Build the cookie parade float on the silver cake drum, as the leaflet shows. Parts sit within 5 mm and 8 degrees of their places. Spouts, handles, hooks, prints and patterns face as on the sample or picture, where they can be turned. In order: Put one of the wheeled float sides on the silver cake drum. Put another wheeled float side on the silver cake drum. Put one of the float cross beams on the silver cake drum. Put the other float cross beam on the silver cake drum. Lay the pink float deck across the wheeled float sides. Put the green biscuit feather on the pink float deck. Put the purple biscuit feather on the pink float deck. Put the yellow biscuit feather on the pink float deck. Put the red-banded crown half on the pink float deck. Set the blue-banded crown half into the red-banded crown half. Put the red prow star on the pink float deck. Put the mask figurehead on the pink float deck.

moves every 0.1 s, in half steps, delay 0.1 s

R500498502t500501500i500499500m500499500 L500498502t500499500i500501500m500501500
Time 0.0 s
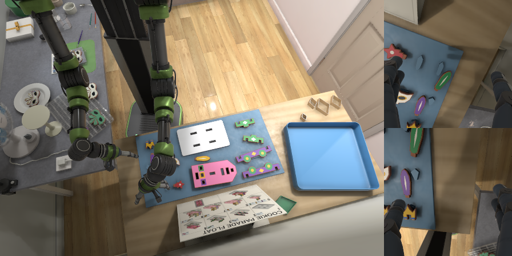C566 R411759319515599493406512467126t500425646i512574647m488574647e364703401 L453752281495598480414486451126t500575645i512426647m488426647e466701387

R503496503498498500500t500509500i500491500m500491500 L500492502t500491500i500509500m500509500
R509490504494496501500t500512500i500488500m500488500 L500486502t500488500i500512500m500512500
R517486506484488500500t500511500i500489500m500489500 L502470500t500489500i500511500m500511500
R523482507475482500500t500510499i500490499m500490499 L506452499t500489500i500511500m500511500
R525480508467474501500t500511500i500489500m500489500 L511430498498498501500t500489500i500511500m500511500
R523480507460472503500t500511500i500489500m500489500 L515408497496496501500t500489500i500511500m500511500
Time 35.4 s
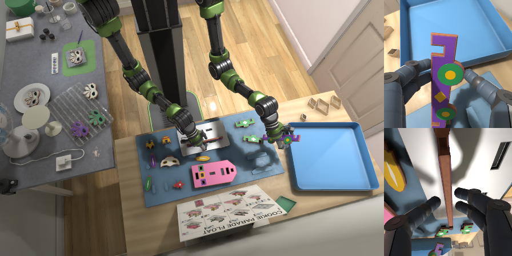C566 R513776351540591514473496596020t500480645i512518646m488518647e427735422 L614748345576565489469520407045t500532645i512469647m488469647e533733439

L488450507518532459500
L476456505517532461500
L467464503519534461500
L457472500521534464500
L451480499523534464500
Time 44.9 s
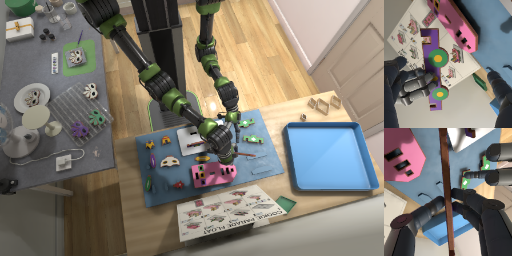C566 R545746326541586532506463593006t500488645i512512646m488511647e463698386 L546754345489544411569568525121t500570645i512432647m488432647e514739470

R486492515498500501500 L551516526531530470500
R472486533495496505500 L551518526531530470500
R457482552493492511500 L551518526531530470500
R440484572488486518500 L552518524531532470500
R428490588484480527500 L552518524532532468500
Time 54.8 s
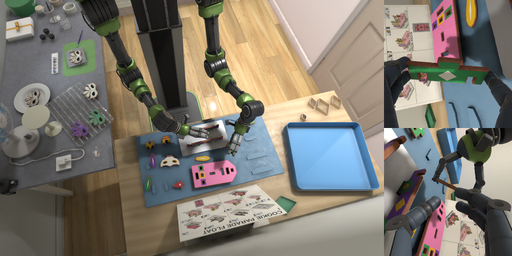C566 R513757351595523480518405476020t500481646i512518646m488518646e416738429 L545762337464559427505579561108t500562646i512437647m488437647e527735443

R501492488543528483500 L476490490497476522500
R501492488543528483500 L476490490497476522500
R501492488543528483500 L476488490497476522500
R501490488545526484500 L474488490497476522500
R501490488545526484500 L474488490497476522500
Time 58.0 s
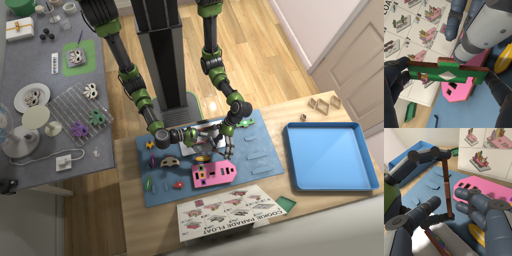C566 R519751333583544466451529418020t500481646i512518646m488518646e423734414 L532756330476545414457575551108t500562646i512437647m488437647e523737448

hold
hold
hold
R506502499
R513504497
R527510492498502500500
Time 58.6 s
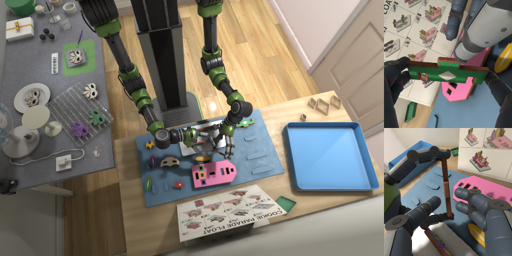C566 R520751333583544466451529418020t500481646i512518646m488518646e423734413 L532756330476545414457575551108t500562646i512437647m488437647e523737448

R536516488
R542518485
R540518487
R531514489
R522510493
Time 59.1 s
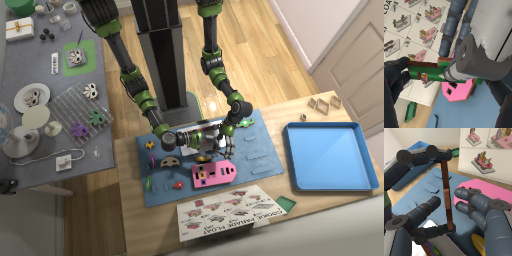C566 R527754330583543465451528418020t500481646i512518646m488518646e427731409 L532756330476545414457575551108t500562646i512437647m488437647e523737448

hold
hold
hold
hold
Rt500505499i500496500m500497500
Rt500506499m500496500
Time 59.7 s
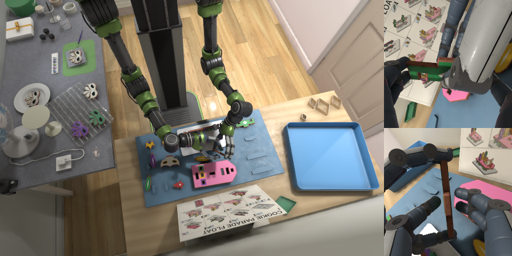C566 R529755329583543465451528418019t500481646i512517646m488518646e428731408 L532756330476545414457575551108t500562646i512437647m488437647e523737448

Ri500496500
Rt500505500i500495500m500496500
Rt500504500m500496500
Rt500499500i500495500m500496500
Ri500499500m500496500
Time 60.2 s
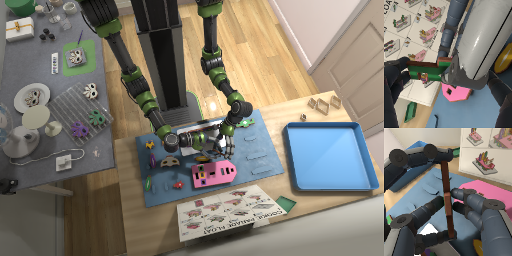C566 R529755329583543465451528418008t500487646i512512647m488512646e428731408 L532756330476545414457575551108t500562646i512437647m488437647e523737448

Ri500501500m500496500
Rt500502500i500499500m500501500 Li500503500m500506501
Rt500505499i500496499m500498499
Rt500506498i500495498
Rm500496498
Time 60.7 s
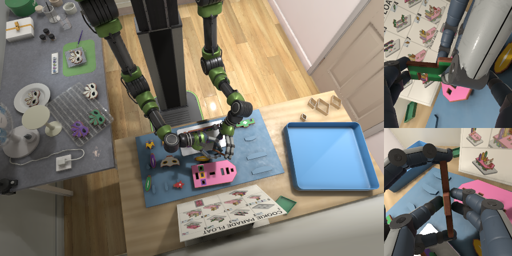C566 R529755329583543465450528418006t500487645i512511646m488511646e428731408 L532756330476545414457575551108t500562646i512438646m488438647e523737448

hold
Rm500496499
Ri500496499m500497499
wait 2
Lt500498501i500501501m500503501
L499498504t500501500i500501500m500500501
Lt500501500i500499500m500498500
L501498506t500502500i500497500m500497500
L500496508t500504500i500496500m500496500
L503492515t500506500i500495500m500495500
L504484526t500504500m500497500
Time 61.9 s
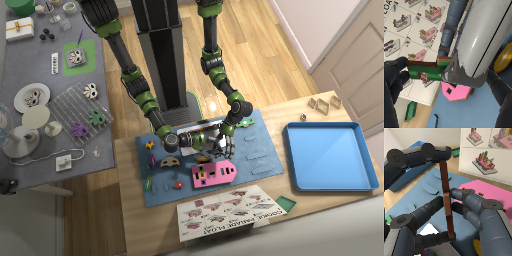C566 R529755329583543465451528418006t500487645i512511647m488511646e428731408 L532756330476545414457575551116t500567645i512434646m488433647e523737448

L508478537
L509478539
L507482532
L503490521
hold
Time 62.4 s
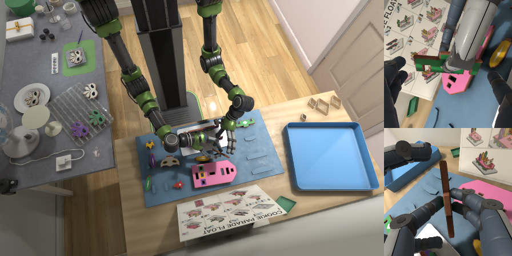C566 R529755329583543465451528418006t500487645i512511647m488511646e428731408 L534753336476545414457575551122t500570645i512431646m488431647e522738452

hold
hold
R495500503 L501496504t500496500i500505500m500504500
R490500508 L503494507t500488500i500513500m500511500
R483500512503502503500 L512490511t500488500i500513500m500511500
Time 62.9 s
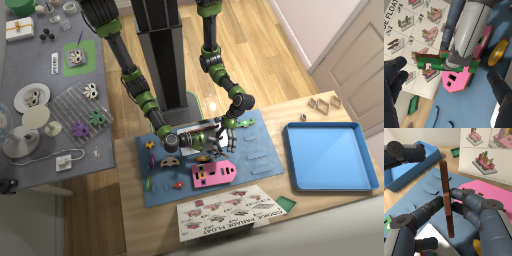C566 R529755330583543465451528418006t500487645i512511647m488511646e428731408 L534752337476545414457575551112t500565646i512436647m488436647e522738453

R476500517504506507500 L521488515501496504500t500489500i500512500m500511500
R473502520508508510500 L535486516502490511500t500489500i500512500m500511500
R472502522509512514500 L546484515504484519500t500488500i500513500m500511500
R472500522510514517500 L550484514504480526500t500489500i500512500m500511500
R470500524512516519500 L549486511505476530500t500489500i500512500m500511500
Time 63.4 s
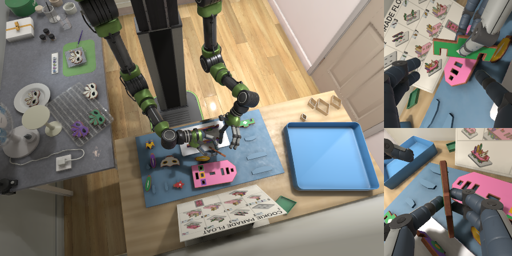C566 R524756333578551463444528422006t500487645i512511647m488511646e425733414 L541750340478544413448570549075t500547646i512456646m488453647e523738453

R468500523514516520500 L547486511505476532500t500488500i500512500m500511500
R468502523514516520500 L545486510505474534500t500488500i500512500m500511500
R468502523516516520500 L545486510505474534500t500488500i500512500m500512500
R468502523515518522500 L545488510505474534500t500488500i500512500m500512500
R468500523515518522500 L545488510505474534500t500487500i500512500m500513500
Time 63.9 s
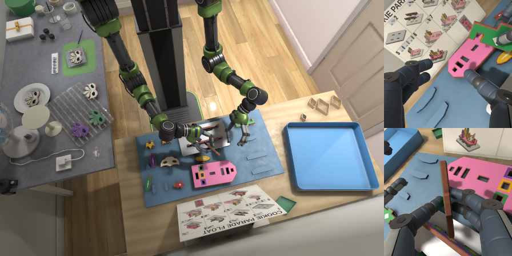C566 R518757337566564461432527432006t500487645i512511647m488511646e422735419 L550748341483543411426554540041t500529646i512473647m488470647e526737452

R467502525513518522500 L545486510505474534500t500494500i500505500m500512500
R469502526513518522500 L545486508505474534500t500494500i500505500m500506500
R467502525515518522500 L545486508505474534500t500498499i500501500m500502499
R468502523515518522500 L545488508505474534500t500494498i500504499m500503498
R468504523515518522500 L545486508505474532500t500499500i500502500m500503500
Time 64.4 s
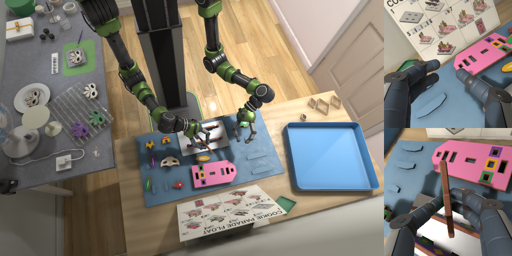C566 R512758342550577461421522443006t500487645i512511647m488511646e421736423 L560746343489543410410534528022t500519645i512480646m488480646e528737452

R468502523515518522500 L545486508505474532500t500497500m500503500
R467504525515518522500 L545486508505474532500t500497499i500502499m500503499
R466504525515518522500 L545488508505474534500t500501500i500500501m500500501
R466504525515518524500 L545488508505474534500i500500501m500499501
R466504525515518524500 L545486508505472534500i500499501m500499501
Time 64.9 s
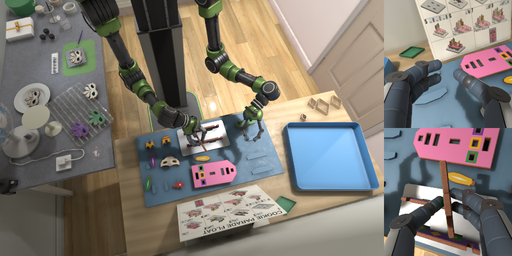C566 R505759346533587464412515455006t500487645i512511647m488511646e421737425 L569743344495545411401512512019t500518645i512482647m488482647e531737452

R468504523517518524500 L545486508505474534500
R468506523517520522500 L545486508505474534500
R468506523517520522500 L545486508505474534500
R466508525515520524500 L543486508505474532500
R466508525515518524500 L543486508505474532500
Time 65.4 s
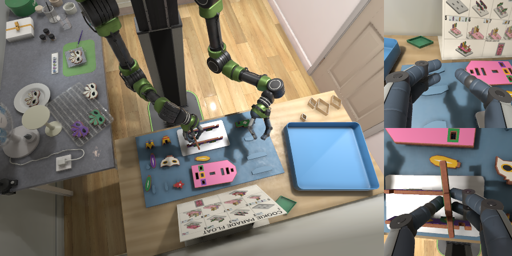C566 R499761351515595471405505468006t500487645i512511647m488511646e422737424 L578741345500547412401489494020t500519645i512482647m488482647e533736452

R466512525513516522500i500495498 L543486508505474532500
R466514523512514517500 L545486508505474534500
R473516520 L548486507505474532500
R478516515 L550484507504478528500
R488514509501502502500 L545486508502484519500
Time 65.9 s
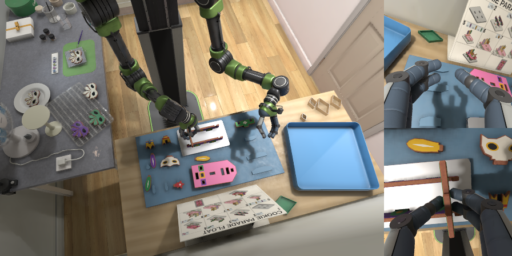C566 R493764355502597478403497476006t500487645i512510647m488511646e421737426 L588739346504551414408469477020t500519645i512482647m488482647e536735451

R493510504 L537488507501490513500
L523492505501494506500
R498502501
hold
hold
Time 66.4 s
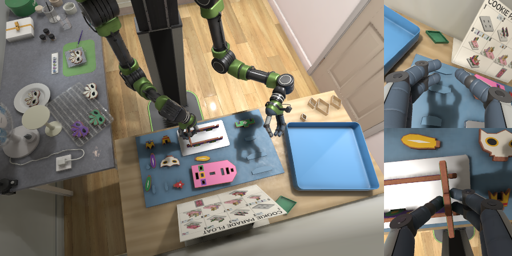C566 R492765355502597478403496477006t500487645i512510647m488511646e421737426 L593738347505552415411464473020t500519645i512482647m488482647e538735450

hold
hold
hold
L496498501
hold
L494498501
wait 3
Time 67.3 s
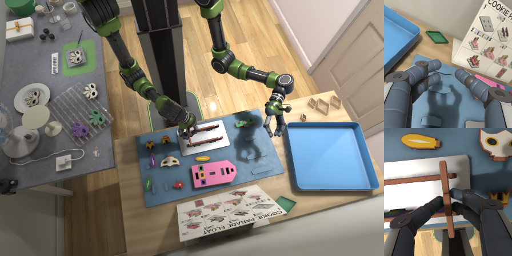C566 R492765355502597478403496477006t500487645i512510647m488511646e421737426 L593738347505552415411464473020t500519645i512482647m488482647e538735450

hold
R498500501
R498502501
R497504503
R495506503500502500500
R497510503
R497512503
R498512501
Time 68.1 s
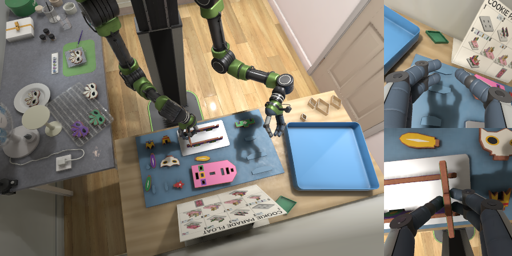C566 R492767355501598478403496477006t500487645i512510647m488511646e421737427 L593738347505552415411464473020t500519645i512482647m488482647e538735450

R498510501498500500500
hold
hold
hold
hold
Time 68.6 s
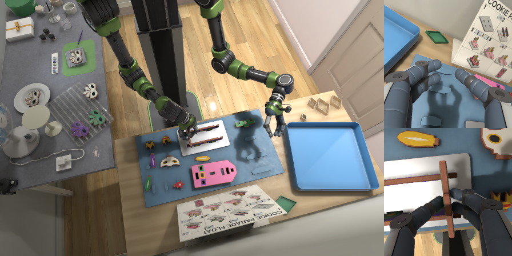C566 R492768355501597477403496477006t500487645i512510647m488511646e420737427 L593738347505552415411464473020t500519645i512482647m488482647e538735450

R498502501
R498504501
R498510501
R498516501
R498522501
R498526501
